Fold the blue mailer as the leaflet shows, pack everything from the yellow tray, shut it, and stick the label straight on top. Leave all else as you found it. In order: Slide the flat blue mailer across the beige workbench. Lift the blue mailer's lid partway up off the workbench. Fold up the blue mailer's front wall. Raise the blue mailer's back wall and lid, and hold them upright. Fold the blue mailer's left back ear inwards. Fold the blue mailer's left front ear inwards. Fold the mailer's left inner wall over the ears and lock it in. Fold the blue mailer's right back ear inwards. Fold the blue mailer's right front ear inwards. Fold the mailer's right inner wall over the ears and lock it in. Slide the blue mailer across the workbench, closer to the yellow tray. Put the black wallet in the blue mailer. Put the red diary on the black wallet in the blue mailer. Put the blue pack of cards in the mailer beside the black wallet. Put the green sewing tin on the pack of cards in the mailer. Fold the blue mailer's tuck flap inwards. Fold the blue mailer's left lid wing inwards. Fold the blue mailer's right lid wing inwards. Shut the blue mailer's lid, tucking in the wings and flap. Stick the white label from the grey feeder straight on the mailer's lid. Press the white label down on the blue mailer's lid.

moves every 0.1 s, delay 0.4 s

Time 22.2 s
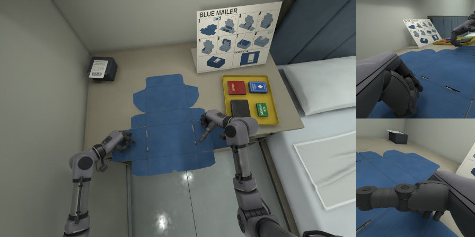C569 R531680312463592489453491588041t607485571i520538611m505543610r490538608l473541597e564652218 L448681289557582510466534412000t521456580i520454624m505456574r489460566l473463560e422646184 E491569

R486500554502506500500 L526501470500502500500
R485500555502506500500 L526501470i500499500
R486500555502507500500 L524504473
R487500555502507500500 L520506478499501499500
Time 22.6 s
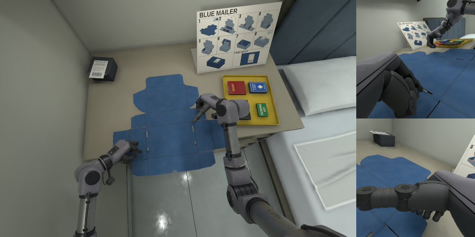C569 R525678334461592493460490591039t607485571i520538611m505540610r490538607l473539598e556649236 L458679277557582510465534413000t521456580i520455624m505456574r489460566l473463560e430646172 E491569

R488504552502506500500 L512511486i500499500
R488508547502505500500 L504514494500501500500
R491515536 L500511499
R495520526 L500506499
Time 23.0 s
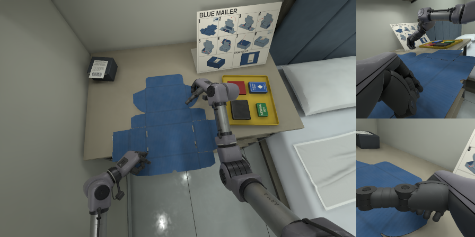C569 R519678356460592498467488594039t607485571i520538611m505540610r490539607l473539598e550641255 L468680265557582509464534413000t521456580i520456623m505456574r489460566l473463560e444644162 E491569

R499515513501501499500 L500505499
R501507505 L500505500
L499506499
R500501499 L500506500
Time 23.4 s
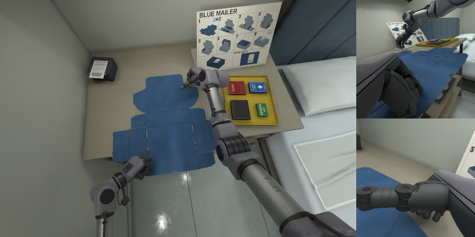C569 R515681376460592501473487595039t607484571i520538611m505540610r490539607l473539598e546627273 L471684262557582508463534414000t521457580i520456623m505456574r489460566l473463560e448643159 E491569

L500506500
L500505500
Li500496502
Li500498501
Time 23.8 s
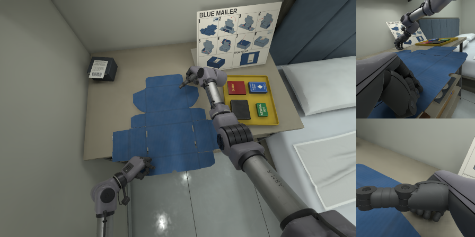C569 R515685379460592502474486596039t607484571i520538611m505540610r490539607l473539598e545621278 L471686262557582508463534414000t521457580i520456623m505456574r489460566l473463560e448643159 E491569

Li500497501
Li500496501
R500500499
R500500492499500500500
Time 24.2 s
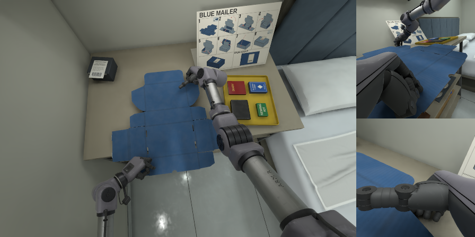C569 R515685379461592503474486596040t607484571i520538611m505540610r490539607l473539598e545622278 L471688262557582508463534414000t521457580i520456623m505456574r489460566l473463560e448644160 E491569

R501500485497500499500 Li500495502
R502500480497500499500
R502498481497500499500 L500499500i500495502
R501494487 L500489503502499500500
